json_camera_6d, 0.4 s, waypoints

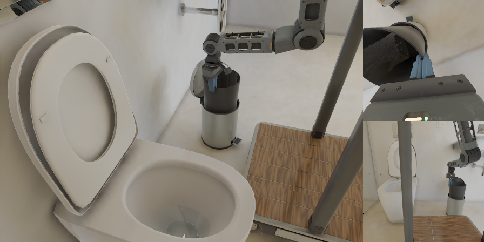R 144 -154 1300, 8 72 69, -59 59 -55, 5. Camera 1145, -5 -75 -66
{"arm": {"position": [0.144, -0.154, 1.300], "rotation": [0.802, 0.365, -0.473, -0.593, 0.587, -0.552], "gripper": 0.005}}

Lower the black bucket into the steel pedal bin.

{"arm": {"position": [0.148, -0.098, 1.350], "rotation": [0.801, 0.366, -0.474, -0.594, 0.590, -0.547], "gripper": 0.000}}
